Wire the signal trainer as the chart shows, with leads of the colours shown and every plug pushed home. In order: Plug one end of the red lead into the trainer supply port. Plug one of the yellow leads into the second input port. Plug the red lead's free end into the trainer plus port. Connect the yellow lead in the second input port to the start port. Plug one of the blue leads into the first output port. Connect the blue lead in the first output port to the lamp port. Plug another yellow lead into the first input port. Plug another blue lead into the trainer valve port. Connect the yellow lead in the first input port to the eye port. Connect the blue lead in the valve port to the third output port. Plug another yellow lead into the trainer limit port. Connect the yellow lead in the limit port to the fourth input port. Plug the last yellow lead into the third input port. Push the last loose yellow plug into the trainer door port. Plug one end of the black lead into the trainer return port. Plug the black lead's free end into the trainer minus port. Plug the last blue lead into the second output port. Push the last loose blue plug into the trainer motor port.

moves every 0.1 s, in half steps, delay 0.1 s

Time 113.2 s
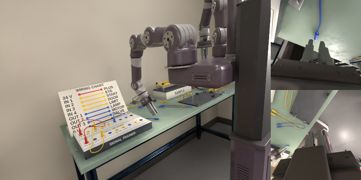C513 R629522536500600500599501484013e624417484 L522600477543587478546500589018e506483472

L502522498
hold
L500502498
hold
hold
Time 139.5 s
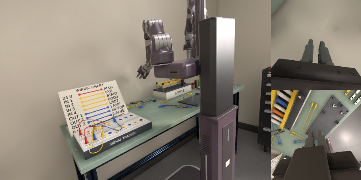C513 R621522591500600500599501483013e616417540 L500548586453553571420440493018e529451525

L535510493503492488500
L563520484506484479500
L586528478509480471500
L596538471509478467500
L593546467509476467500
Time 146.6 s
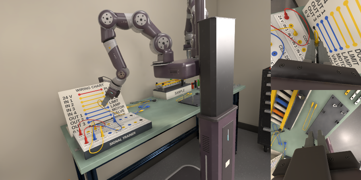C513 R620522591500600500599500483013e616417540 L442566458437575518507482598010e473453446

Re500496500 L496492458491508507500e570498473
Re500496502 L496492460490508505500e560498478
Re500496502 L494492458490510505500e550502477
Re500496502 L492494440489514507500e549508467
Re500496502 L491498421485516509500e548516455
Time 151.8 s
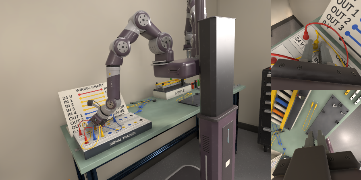C513 R620522591500600500599500483013e616415542 L421592439425563520526500597019e482489434

hold
hold
hold
L500496500e509502505
Le507498505
L502496500
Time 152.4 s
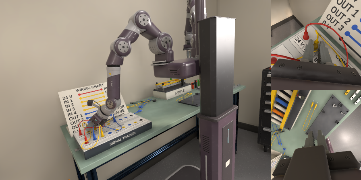C513 R620522591500600500599500483013e616415542 L421592439425563520526500597017e483489435

hold
L500498500
L500498500500500500482
hold
L500500500
hold
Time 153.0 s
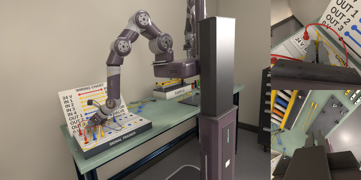C513 R620522591500600500599500483013e616415542 L421592439425563520526500597010e483489435

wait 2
L500502500
L500506500
L502512500
L502516500
L502520500
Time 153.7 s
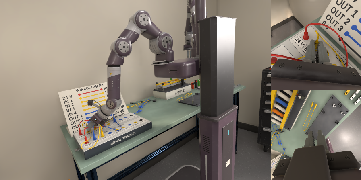C513 R621522591499600500599501483013e616415542 L421592439424562520526500597010e483490435

L502522502
L504524502
L500520504
hold
L498516502
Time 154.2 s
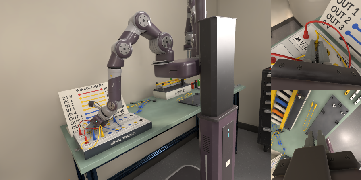C513 R621522591499600500599501483013e616415542 L421593439424562520526501597011e483492435

L498516500
L500516498
L502516500
hold
L502516502
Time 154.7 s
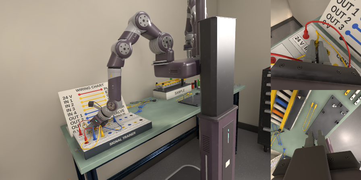C513 R621522591499600500599501483013e616415542 L421593439424561520526500597011e483492434

hold
L500514502
L500510502
L500504502
L500502500
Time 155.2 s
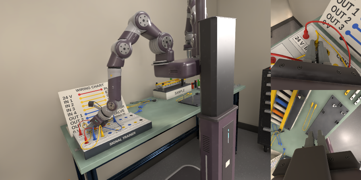C513 R621522591499600500599501483013e616415542 L421593439424562520526500597011e483491435

hold
hold
L500498500500500500500
hold
hold
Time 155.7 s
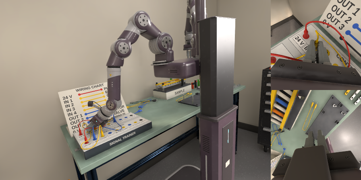C513 R621522591500600500599500483013e616415542 L421593439425563520526500597011e483491435

hold
L500498500500500502510
L500498500500500500507
L502500500
L506496499498500498500
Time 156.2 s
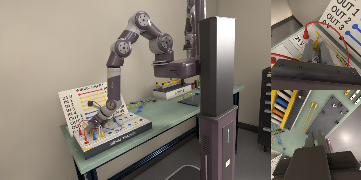C513 R621522591500600500599500483013e616415542 L421593439425563520526500597020e483490434

L512488499497500494500
L524470494497500486500
L535450491494500478500
L545434492493498469500
L552426495492498459503
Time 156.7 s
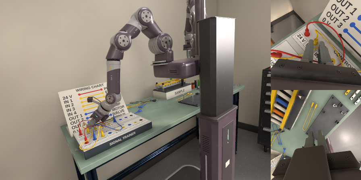C513 R620522591500600500599500483013e616415542 L426587438431571518526500597018e485480435

L562430500494494456500
L573442507500486460500
L586454518505480463500
L597466529509474463500
L604478540511470463500
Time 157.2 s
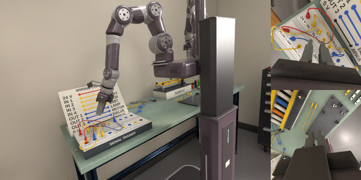C513 R620522591500600500599500483013e616415542 L444570439459590511515495599021e489452440

L603488547513470463500
L598496557513470463500
L593502568512470461500
L584504579510470461500
L574502587511470463500
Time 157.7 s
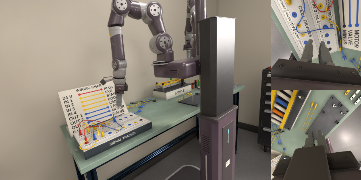C513 R621522591500600500599501483013e616415542 L473567454490599513480485597021e484440449

L565502596513472465500
L558502603513472467500
L550502606511472469500
L542504609511474469500
L536510609511476471500e490528583
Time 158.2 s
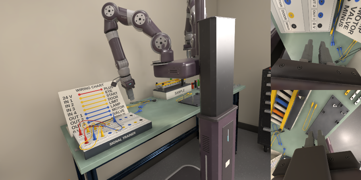C513 R620522591500600500599500483013e616415542 L488567481515596522452488587021e472443471

L532520607511478471500e496538583
L526528602510478473500e493550577
L519536595510480477500e491558571
L514548589510482479500e492568567
L514558585508482481500e494578563
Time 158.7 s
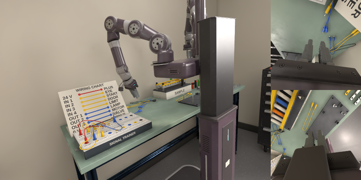C513 R621522591500600500599500483013e616415542 L494573506531589532435495576021e472452488

L510566567507486485500e495584551
Re500502498 L506568544505490489500e493582533
L504558522
L503540508
L500522500
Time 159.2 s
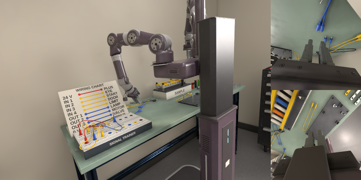C513 R620522591500600500599500483013e616415541 L496591521538584539427501569021e470475501

L500508498
hold
hold
hold
hold
hold
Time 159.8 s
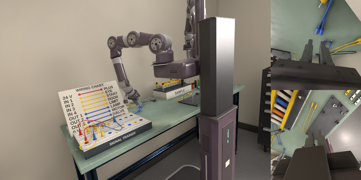C513 R620522591500600500599500483013e616415541 L496593521538584539427501568021e470476501

L502498496
hold
hold
L493512487502504500500
L486526475502506500500
L479534470502508498500
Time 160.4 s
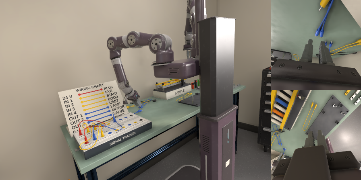C513 R621522591500600500599501483013e616415541 L495596519539583539429500570021e467479498

L479538470502510498500
L486534479
L497526490
L502520496
L502516498
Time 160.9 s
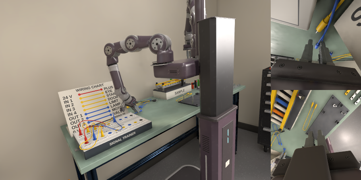C513 R620522591500600500599500483013e616415541 L492604514542582538432500573021e464487493

L500508500
L500504500500502500522
L496502504
L493502509
L491502513
